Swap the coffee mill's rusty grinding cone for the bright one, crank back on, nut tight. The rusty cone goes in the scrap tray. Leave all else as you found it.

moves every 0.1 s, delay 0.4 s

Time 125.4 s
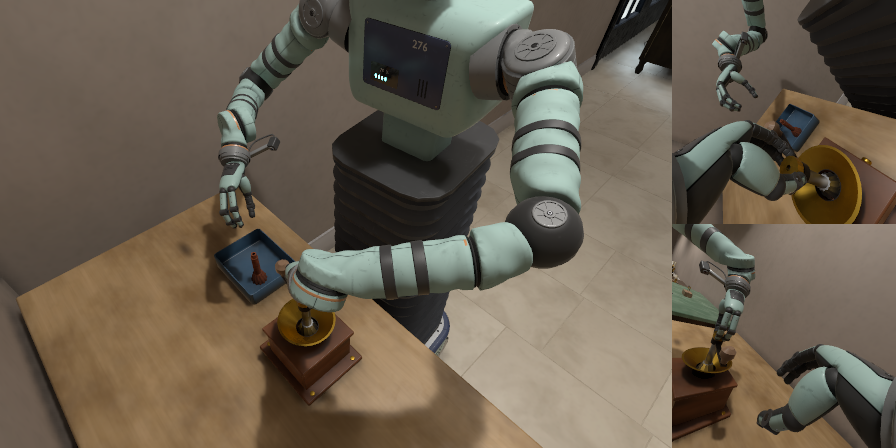C546 R452650402524585453470460413046t513510605i520569606m505568606e444635516 L485658358500600500554500416020t517477604i520444605m505445605e565598343

L501500500500464500500t499502500i500498500m500498500
L502498501500462500500t499503500i500496500m500496500
L502498501500461500500t500503500i500497500
L502499501500461500500t495500500i500500501m501500500
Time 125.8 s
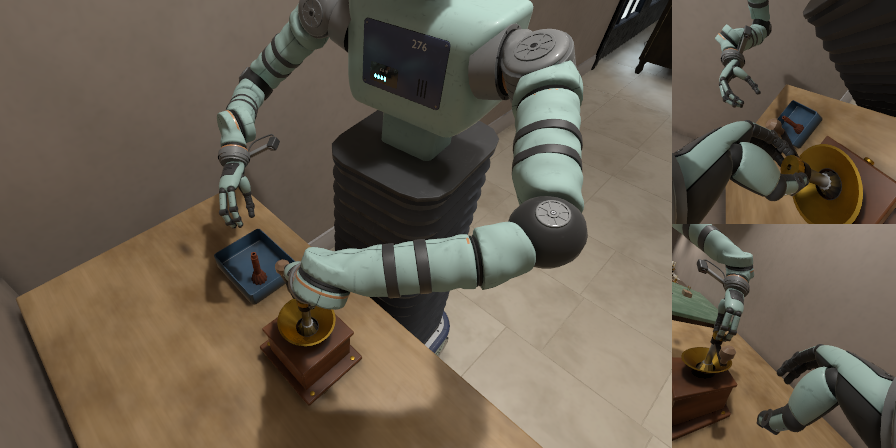C546 R451650402524585453470460413046t513510605i520569606m505568606e444635516 L484658358500600499563500422023t518479604i520442605m505444605e566598343

L502499502500462500500t495495500i500504500m501504500
L500498501500462501500t496495500
L500498499500473501500i500506500m500499501
L500498499500488501500t500501500
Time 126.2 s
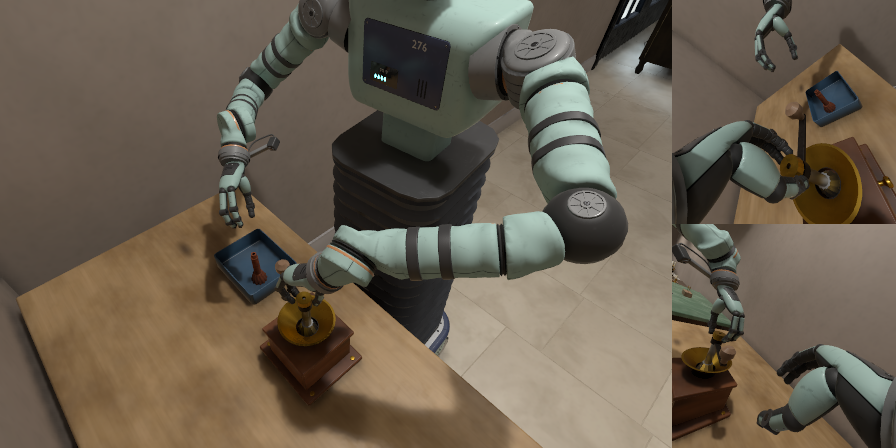C546 R452650402524585453470460413046t513510605i520569606m505568606e444635516 L485658358501600499595499470030t517481604i520439605m505440605e574592340

L501498500t500498500i499500500m500501500
L501498500499501500500t501484496i498506498m499508498
Lt502476492i498510497m499512496
L501499500500501500500t501484495i499508498m499507497
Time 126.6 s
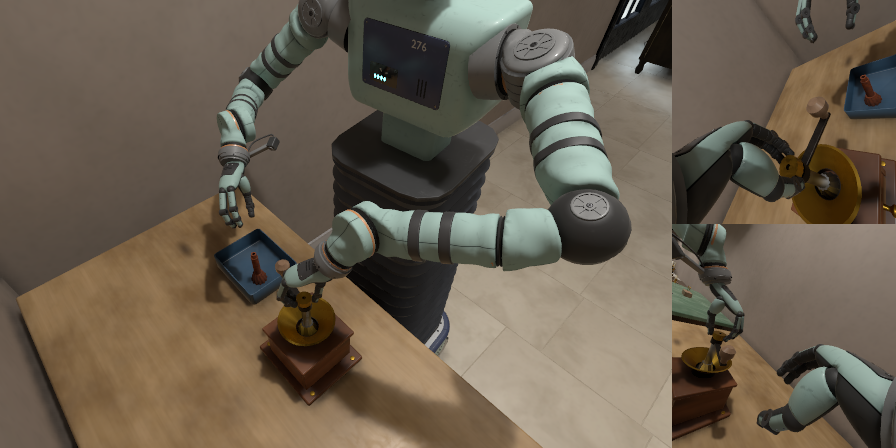C546 R451650403524585453470460413046t513510605i520569606m505568606e444635516 L485658358500600500599500515024t513479605i521443606m506442605e576593340

L501499500500510500500t502481494i499510497m500507497
L500499500500522500500t502478492i498511496m500508496
L500499500500528500500i498512496m500509497
L500498501500529500500t500477491e495491499
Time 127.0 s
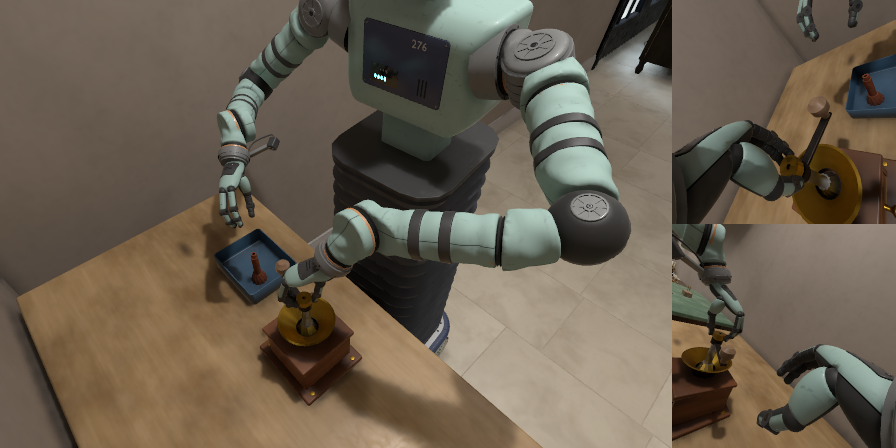C546 R452650402524585453470460413046t513510605i520569606m505568606e444635516 L485658358500600499599500514020t513477604i520443605m505445605e576593341

L500498501500530500500t498474489i499514495m500509496
L500498502500530500500t496471487i498517494m501510495
L500498503500530500500t494470486i498518494m501511495
L500498502500531500500t492470486
